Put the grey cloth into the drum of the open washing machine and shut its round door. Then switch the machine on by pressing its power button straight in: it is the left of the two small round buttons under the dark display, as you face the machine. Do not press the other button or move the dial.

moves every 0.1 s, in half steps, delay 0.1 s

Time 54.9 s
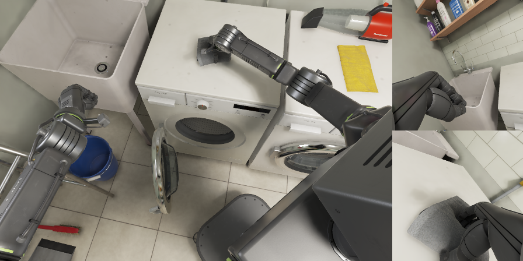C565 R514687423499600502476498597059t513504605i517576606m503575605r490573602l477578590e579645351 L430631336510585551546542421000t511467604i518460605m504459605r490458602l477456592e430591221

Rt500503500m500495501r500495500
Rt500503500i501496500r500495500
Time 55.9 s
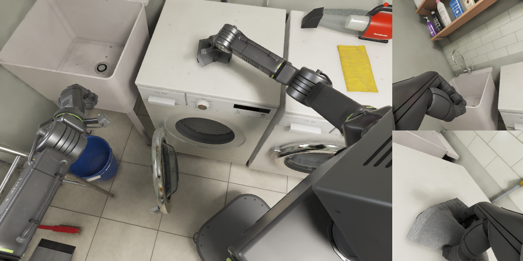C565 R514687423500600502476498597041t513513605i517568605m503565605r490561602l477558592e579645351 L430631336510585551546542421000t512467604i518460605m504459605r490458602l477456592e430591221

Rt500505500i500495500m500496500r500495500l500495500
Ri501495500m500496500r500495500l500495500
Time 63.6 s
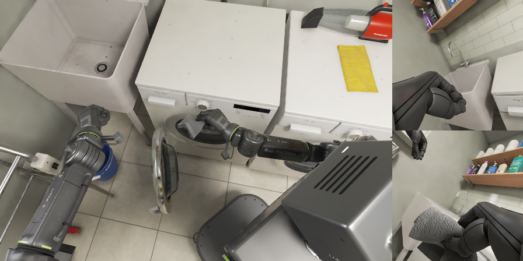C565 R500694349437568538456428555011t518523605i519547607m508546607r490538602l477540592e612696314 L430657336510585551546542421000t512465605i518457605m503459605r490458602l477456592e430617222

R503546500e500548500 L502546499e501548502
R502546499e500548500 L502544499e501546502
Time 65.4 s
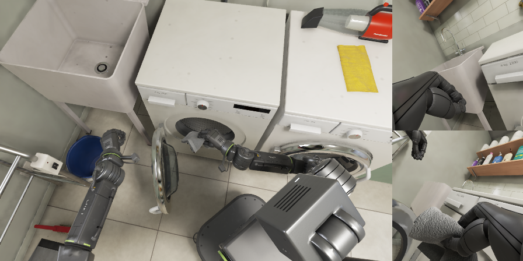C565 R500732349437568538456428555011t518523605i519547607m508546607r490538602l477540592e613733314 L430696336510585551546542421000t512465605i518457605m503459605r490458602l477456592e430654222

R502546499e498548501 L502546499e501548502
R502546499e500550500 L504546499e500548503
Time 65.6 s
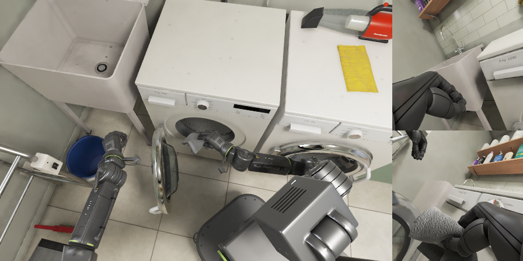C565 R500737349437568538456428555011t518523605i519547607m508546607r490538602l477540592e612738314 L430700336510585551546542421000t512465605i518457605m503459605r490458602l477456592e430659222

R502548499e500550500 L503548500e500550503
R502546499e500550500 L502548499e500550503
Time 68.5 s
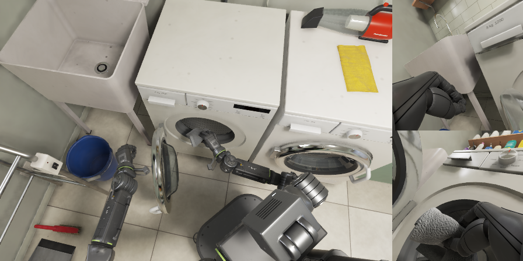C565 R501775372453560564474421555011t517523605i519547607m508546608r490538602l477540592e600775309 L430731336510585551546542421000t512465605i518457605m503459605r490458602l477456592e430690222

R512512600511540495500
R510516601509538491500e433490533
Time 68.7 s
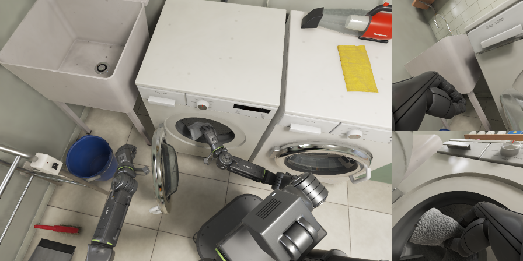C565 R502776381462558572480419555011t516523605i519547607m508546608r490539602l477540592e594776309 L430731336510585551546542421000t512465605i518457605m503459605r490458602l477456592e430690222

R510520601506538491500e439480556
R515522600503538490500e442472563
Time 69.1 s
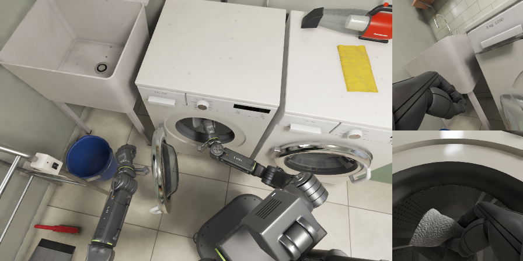C565 R505780401486557581489418556011t515523605i519547607m508547608r490539603l477540592e581772320 L430731336510585551546542421000t512465605i518457605m503459605r490458602l477456592e430690222

R534530593493540490500 L502498499
R535538588489540491500
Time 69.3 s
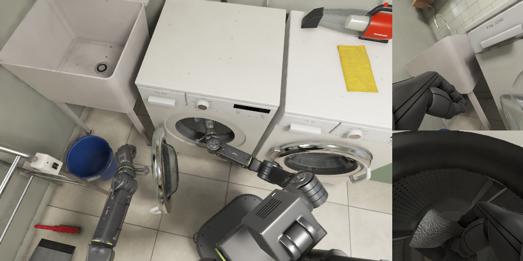C565 R507782408494558581493418557011t515523605i519547607m508547608r490539603l477540592e578770323 L430731336510585551546542421000t512465605i518457605m503459605r490458602l477456592e430690222

R535546581484540494500
R530560560477534502500
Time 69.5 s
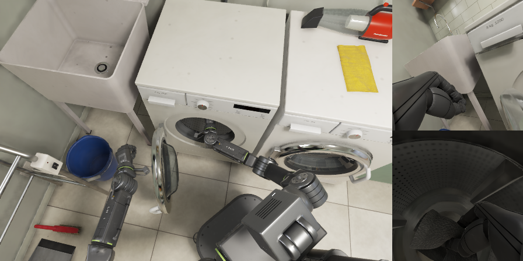C565 R511786416506560580497420560011t515523605i519547607m508547608r490540603l477540592e573767326 L430731336510585551546542421000t512465605i518457605m503459605r490458602l477456592e430690221

R525570536471528508500
R522576514469522515500
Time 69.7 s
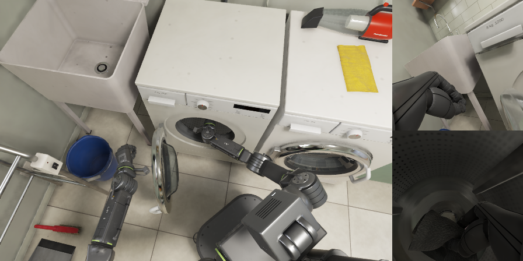C565 R514791422515565575504424565011t514523605i519546607m508547608r490540603l477540592e565763329 L430731336510585551546542421000t512465605i518457605m503459605r490458602l477456592e430690221

R521574502468516518500i497478490
R521572495468512518500
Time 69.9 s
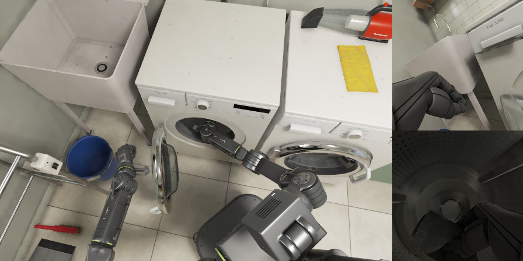C565 R516798424517572567512431571011t513522606i519545606m508546608r490540603l477540592e561760331 L430731336510585551546542421000t512465605i518457605m503459605r490458602l477456592e430690221

R520568493468510518500t504538484i497479490m496486493
R517558493473508514500t502528490i498490496m496494496r499504500l498506501
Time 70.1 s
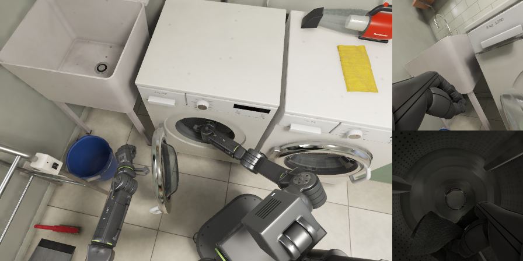C565 R517805423516579559518439577011t513521606i518544606m508546607r490540603l477540592e559758331 L430731336510585551546542421000t512465605i518457605m503459605r490458602l477456592e430690221

R511542495479506512500t500506498i500511501m496510499r499516501l497518502
R507524495t500489499i499521500m497521498r499529500l499529501
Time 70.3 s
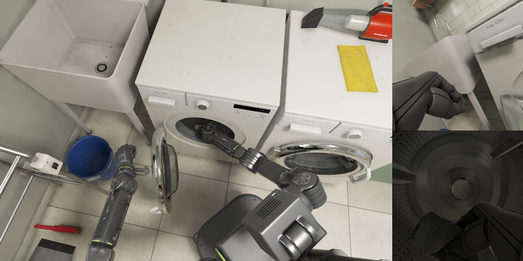C565 R519811423513584552523447581012t512521606i518545606m507546607r490540603l476541592e558757331 L430731336510585551546542421000t512465605i518457605m503459605r490458602l477456592e430690221

Rt501484499i500523498m498523498
Rt501484499i500519497m498517498r502515498
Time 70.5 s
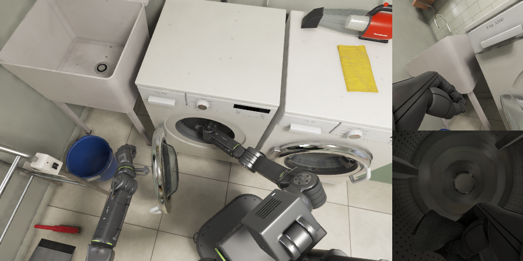C565 R519814422512587548526451583022t512521605i518555607m504556607r489554604l474556594e557757332 L430731336510585551546542421000t512465605i518457605m503459605r490458602l477456592e430690221

R502498499498500501500i500510498m499508499r501508499l502506498
Rt500498500i500503500m500501500r501504499l502504498
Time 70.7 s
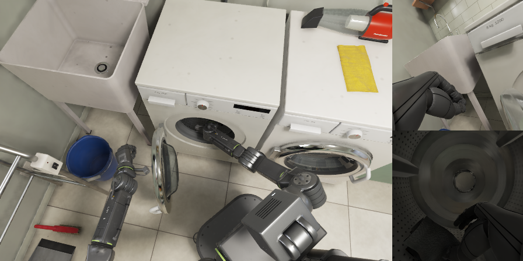C565 R519815422511587547526451583048t513509605i518568605m503570605r489568603l475569593e557757332 L430731336510585551546542421000t512465605i518457605m503459605r490458602l477456592e430690221

Rt500502500
Ri500498500
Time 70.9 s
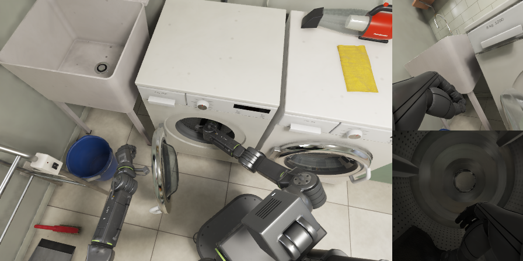C565 R519815422511588547526452584054t513505604i518572605m503572605r490571602l476571592e557757332 L430731336510585551546542421000t512465605i518457605m503459605r490458602l477456592e430690221

Ri500499500l500501500
Ri500499500
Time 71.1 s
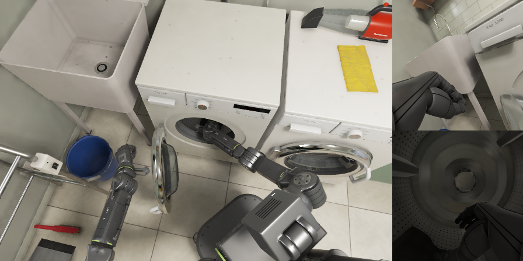C565 R519815422511588547526452584051t513507604i518571605m503571605r490571602l477572591e557757332 L430731336510585551546542421000t512465605i518457605m503459605r490458602l477456592e430690221

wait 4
R491490487501498502500t500495500i500505500m500505500r500505500l500504499
R478478472503494505500
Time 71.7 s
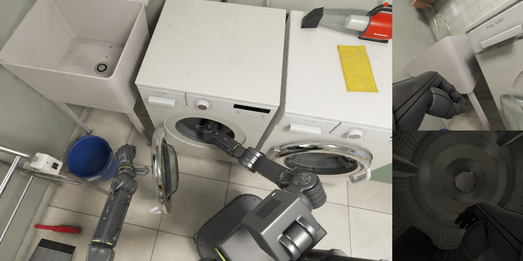C565 R519815422511588547526452584050t513508604i518570605m503571605r490571602l477573592e557757332 L430731336510585551546542421000t512465605i518457605m503459605r490458602l477456592e430690221

R461466452504490509500
R453460433505486511500
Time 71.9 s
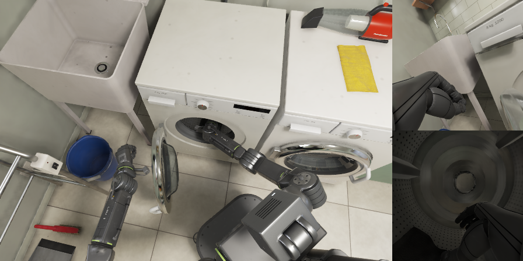C565 R518813420510587548526452584057t513505604i518574605m503574605r490575602l477576591e559759330 L430731336510585551546542421000t512465605i518457605m503459605r490458602l477456592e430690221

R449460418505484511500
R452464411504484509500
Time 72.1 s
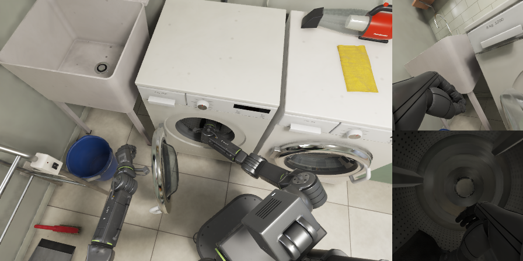C565 R513810415505587549524451584060t513503604i518575605m503576605r490576602l477577591e561763325 L430731336510585551546542421000t512465605i518457605m503459605r490458602l477456592e430690221

R458470407501484509500
R466478407501482509500
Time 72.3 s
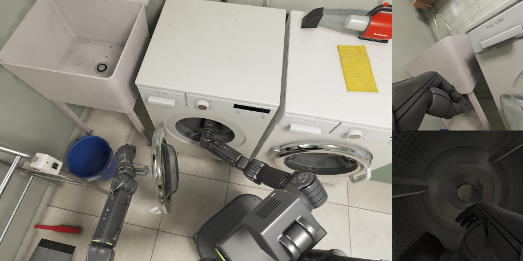C565 R509806407500586550521451584060t513503604i518575605m503576605r490576602l477577591e564768320 L430731336510585551546542421000t512465605i518457605m503459605r490458602l477456592e430690221

R476484421502486506500
R482490439501488504500
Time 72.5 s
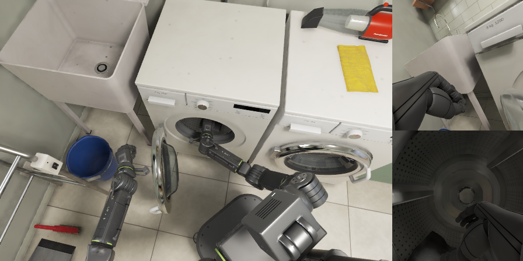C565 R505804399495586550518451585060t513503604i518575605m503576605r490576602l477577591e566771314 L430731336510585551546542421000t512465605i518457605m503459605r490458602l477456592e430690221

R490494465
hold
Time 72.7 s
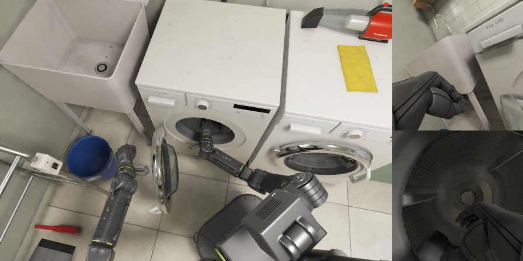C565 R503803392491586551515451586060t513503604i518575605m503576605r490576602l477577591e569773309 L430731336510585551546542421000t512465605i518457605m503459605r490458602l477456592e430690221

hold
hold
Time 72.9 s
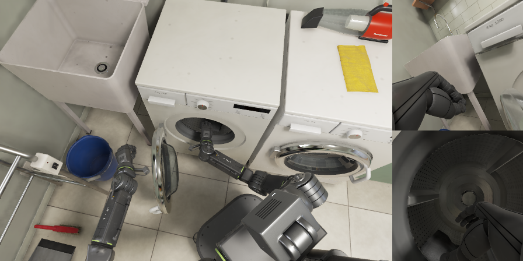C565 R503803391491586550514451586060t513503604i518575605m503576605r490576602l477577591e569773309 L430731336510585551546542421000t512465605i518457605m503459605r490458602l477456592e430690221

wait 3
R500500503
hold
hold
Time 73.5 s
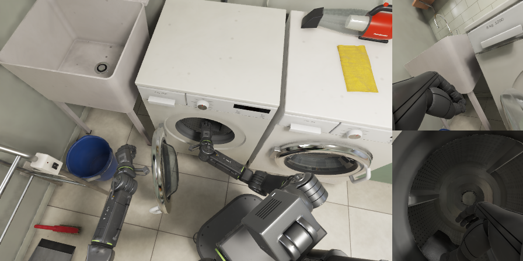C565 R503803391491586550514451586060t513503604i518575605m503576605r490576602l477577591e569773309 L430731336510585551546542421000t512465605i518457605m503459605r490458602l477456592e430690221

R502498499
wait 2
R502494489506494501500e518502504
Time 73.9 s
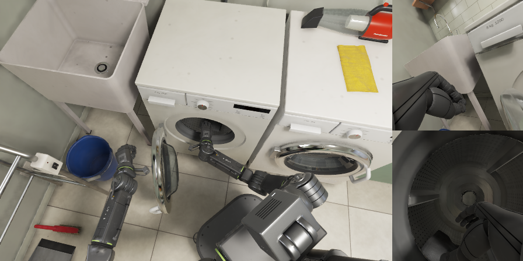C565 R503803391491586550514451586060t513503604i518575605m503576605r490576602l477577591e569773309 L430731336510585551546542421000t512465605i518457605m503459605r490458602l477456592e430690221

R504490478508488501500e540508504
R508484460514478502500e566512503
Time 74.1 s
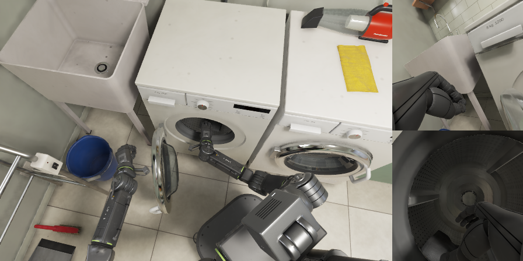C565 R503803391490585551514450586060t513503604i518575605m503576605r490576602l477577591e569773309 L430731336510585551546542421000t512465605i518457605m503459605r490458602l477456592e430690221

R509482444520470503500e584514501 L502502499
R517478427522466504500e597514492 L505514497503506500500
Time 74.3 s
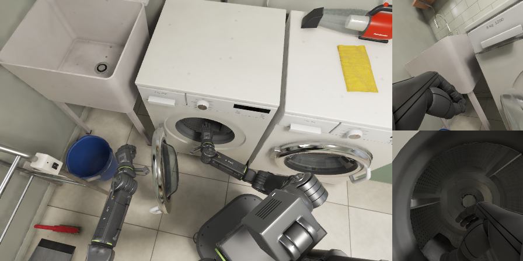C565 R503801388487583554509447584060t513503604i518575605m503576605r490576602l477577591e575774310 L430731336510585551546542421000t512465605i518457605m503459605r490458602l477456592e430690221

R523478415522464504500 L507532495507514500500
R535478404521464502500 L514552495513524498500
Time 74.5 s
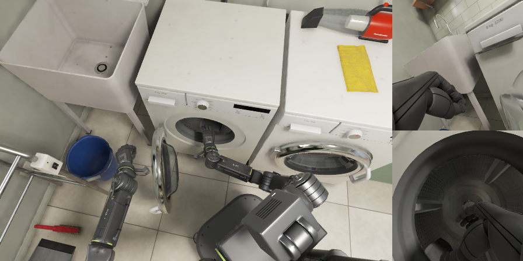C565 R504799382480579558501441581060t513503604i518575605m503576605r490576602l477577591e583776309 L430732336511585551545542421000t512465605i518457605m503459605r490458602l477456592e430691221

R546480399517466500500t500498500i500502500m500502500r500502500l500502500 L520562493518530497500
R561486400514472495500t500492500i500508500m500508500r500507500l500507498 L530550494521534495500
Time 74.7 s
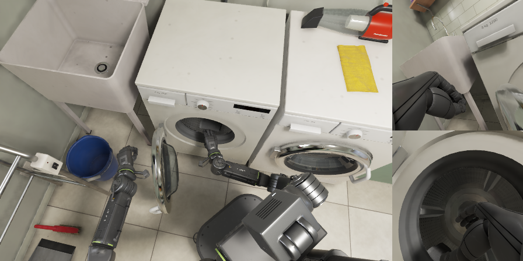C565 R506797374473575560493436577060t513503604i518575605m503576605r490576602l477577591e592777307 L431736336515583553540544420000t512465605i518457605m503459605r490458602l477456592e430694221

R577496404510480493500t500487499i500513499m500513500r500513500l500510496e611484470 L539528497524536493500
R590506412506486488500t500489499i500511499m500512500 L550510499525538494500
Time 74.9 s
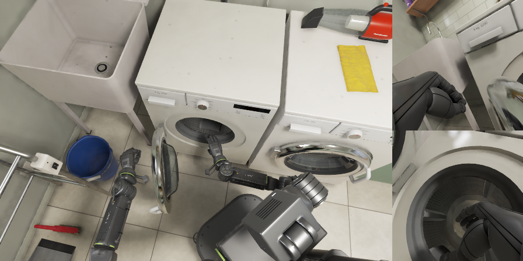C565 R511795365468573561485433573065t513501605i518578605m503578605r490579602l477580590e603776303 L433742335521580557532549419000t512465605i518457605m503459605r490458602l477456592e429700220

R597518419502490486500l499506497 L559504497524536500500
R600528427498492484500 L571500494524534510500
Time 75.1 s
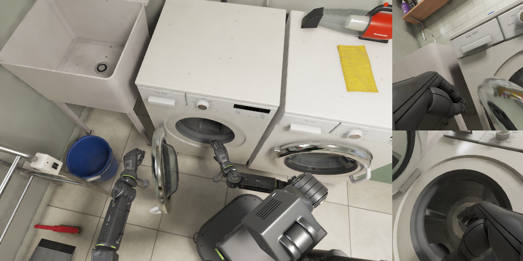C565 R518796356468573561479432570081t513492604i518588605m503587606r490588602l477585587e613774301 L438743335530575560524554420000t512465605i518457605m503459605r490458602l477456592e429704219

R598540431496492481500l500501499 L582498491523532518500
R597552436492492479500e582454484 L593498490523532523500t501496499i500503499
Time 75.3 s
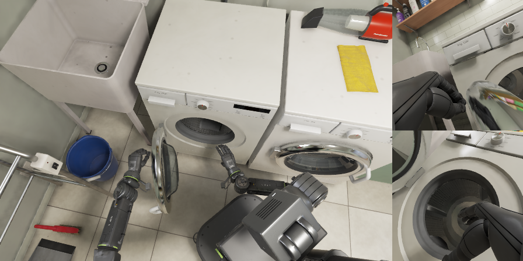C565 R527798350469574560474433570081t513490603i518589604m503590605r490589602l476588586e622771298 L443743335534571562515561422000t512465605i518457606m503459605r490458602l477456592e429707219

R595564440490492475500e572454491 L596498491523530525500i500504499
R591570445487494475500l500499501 L595500492524528527500
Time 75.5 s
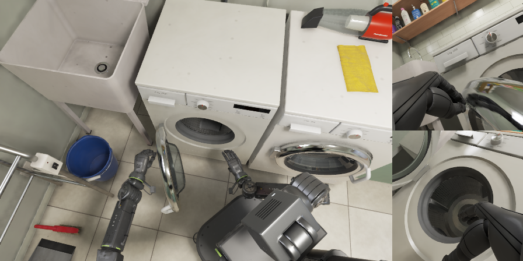C565 R536802343473577557468436570081t513490603i518589604m503590605r490589602l477587586e630767296 L452743334536569563503567426000t512465605i518457606m503459605r490458602l477456592e430711218

R587574450487494475500 L594500495524526527500
R583574451487494475500l500499501 L598502497526526526500t501497499i500503499
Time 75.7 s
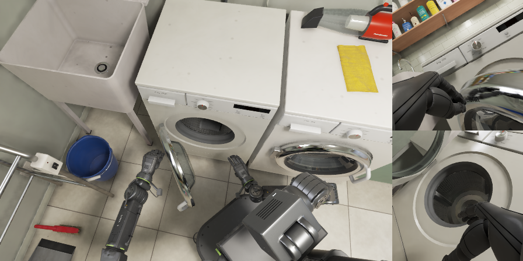C565 R544809338477581554461442572081t513490603i518589604m503590605r490589602l477588586e636763295 L460743333536567565490572431000t512465605i518457606m503459605r490458602l477456592e430715218

R578570454488494476500l500501500 L600502500527526525500
R564556462489496481500 L606506504529526524500t501497499
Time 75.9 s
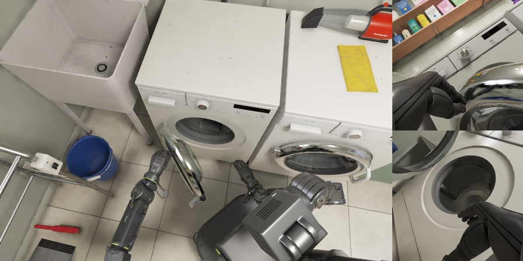C565 R552815334483585550456448573081t513490603i518589604m503590605r490589602l477587586e640760295 L468743333535565567479575438000t512465605i518458606m503459605r490458602l477456592e431719219

R546542472492496486500 L612508509529524524500
R526524484 L616512516529522521500t501497499i500501500
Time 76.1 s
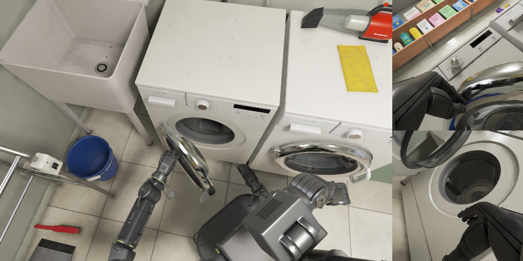C565 R558821330487587547451453574081t513490603i518589604m503590605r490589602l477587586e642758294 L478743334536562570468578447000t512466605i518459605m503459605r490458602l477456592e432723222

R513510494498500497500 L618514522529520521500
L617518530526516519500
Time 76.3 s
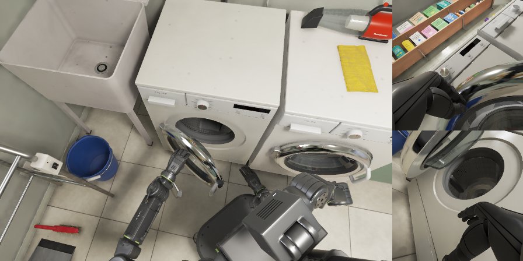C565 R561824328489588546449456574081t513490603i518589604m503590605r490589602l477587587e643757293 L488744335536558573459580456000t512466605i518459605m504459605r490458602l477456592e434729226

L613522535524512517500t501496498i499502499
L611526539520508515500
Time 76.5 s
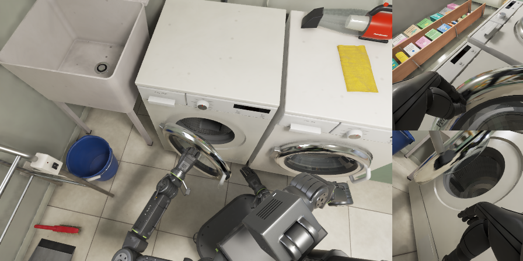C565 R562824328490589545449456574081t513490603i518589604m503590605r490589602l477586587e643757293 L501746339537553576451581467000t512466605i518458605m504459605r490458602l477456592e439739235

L605530541515504514500t501495498i499503499
L601534542510500515500t501495499
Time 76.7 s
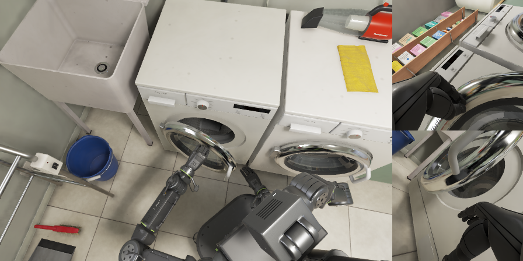C565 R562824328490589545449457575081t513490603i518589604m503590605r490589602l477586587e643757293 L508748341537551578447581473000t512466604i518458605m504459605r490458602l477456592e442742238

L594536543506496513500
L587536544503494510500
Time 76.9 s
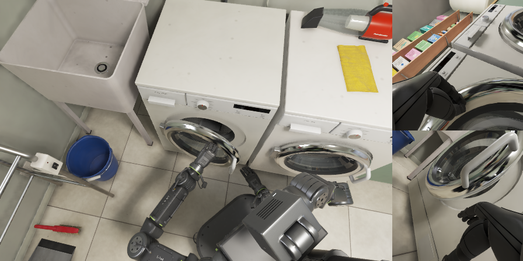C565 R562824328490589545449457575081t513490603i518589604m503590605r490589602l477586587e643757293 L518751345535549580444579476000t512465604i518458606m504459605r490458602l477456592e447747244

L577534543501494509500
L554524542500496507500t501496499
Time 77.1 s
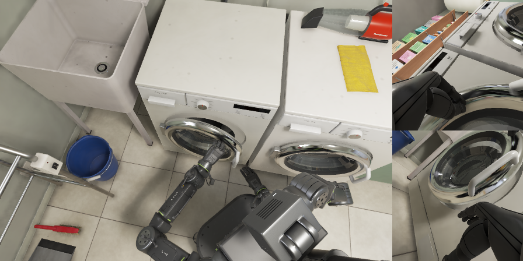C565 R562824328490589545450457575081t513490603i518589604m503590605r490589602l477586587e643757293 L526754350532549581441577476000t512465604i518458605m504459605r490458602l477456592e454752249

L532512538
L517504534
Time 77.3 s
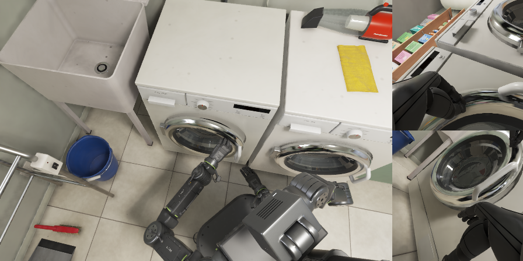C565 R562824328490589545450456575081t513490603i518589604m503590605r490589602l477586587e643757293 L532757354529550582440576476000t512466605i518458605m504460605r490461601l477456592e460755255

L510502535t501496498i500502499
L507504537m500497502
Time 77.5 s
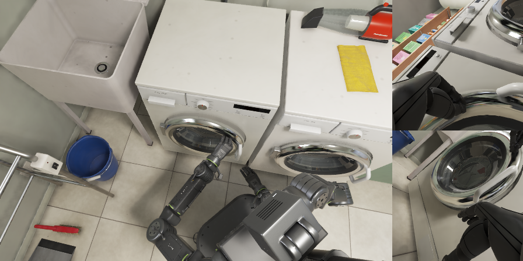C565 R562824328490589545449456574081t513490603i518589604m503590605r490589602l477586587e643757293 L533757356529549582440576476000t512466605i518458605m504462603r491464599l477457592e461755256

L506506540
R500502500
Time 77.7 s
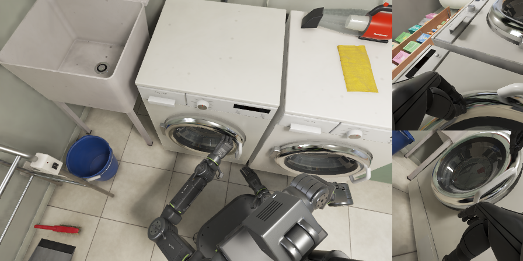C565 R562824328490589545449456574081t513490603i518589604m503590605r490589602l477586587e643757293 L534757357529549582440576476000t512467605i518460605m504464602r491466598l478459591e462755257

L501508526
R501502502 L502508523
